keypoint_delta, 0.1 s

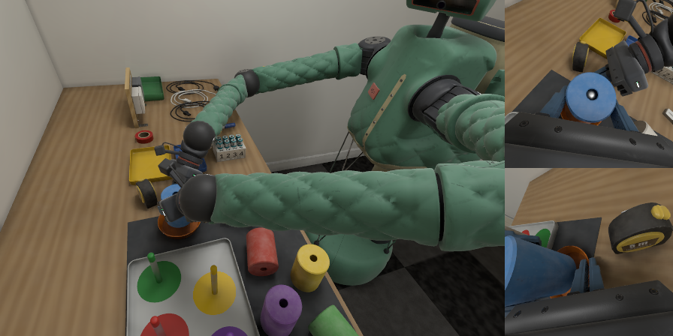R -186 564 463, -34 70 -63, -65 31 69, 4. L -149 499 422, -43 71 55, 78 -1 62, 70. Camera 592, 5 66 75, 100 -8 0

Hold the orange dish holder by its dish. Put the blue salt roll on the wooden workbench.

R500500500498502503504499497 L500454500492499494508499506
